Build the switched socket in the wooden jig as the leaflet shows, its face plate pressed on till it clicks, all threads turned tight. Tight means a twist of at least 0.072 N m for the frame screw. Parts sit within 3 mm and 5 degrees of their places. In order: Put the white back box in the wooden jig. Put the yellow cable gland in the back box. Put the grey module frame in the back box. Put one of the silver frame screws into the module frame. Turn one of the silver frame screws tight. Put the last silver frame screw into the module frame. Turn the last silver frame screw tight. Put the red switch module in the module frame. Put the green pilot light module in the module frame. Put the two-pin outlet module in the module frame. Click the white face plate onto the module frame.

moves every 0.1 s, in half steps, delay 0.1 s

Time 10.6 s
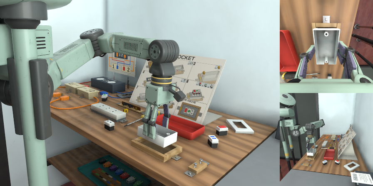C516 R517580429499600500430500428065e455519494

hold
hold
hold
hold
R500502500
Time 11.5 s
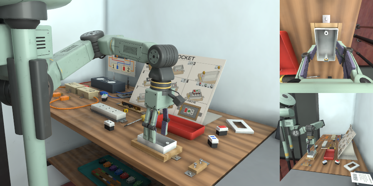C516 R517583429500600500430500428060e454520495

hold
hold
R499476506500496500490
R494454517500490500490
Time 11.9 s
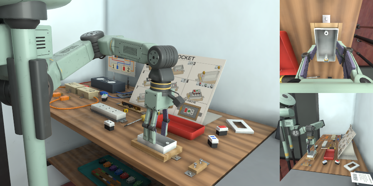C516 R517583429500600500430500428060e454521495

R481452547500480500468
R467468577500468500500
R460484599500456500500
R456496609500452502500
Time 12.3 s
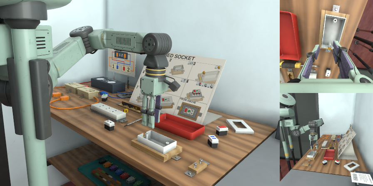C516 R512574441501600500445500417036e444517497

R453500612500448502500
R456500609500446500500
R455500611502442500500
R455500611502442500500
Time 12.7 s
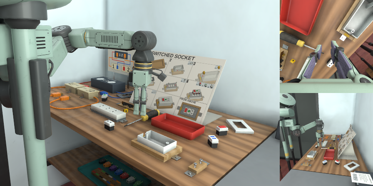C516 R501574468500600499486500401028e416517500

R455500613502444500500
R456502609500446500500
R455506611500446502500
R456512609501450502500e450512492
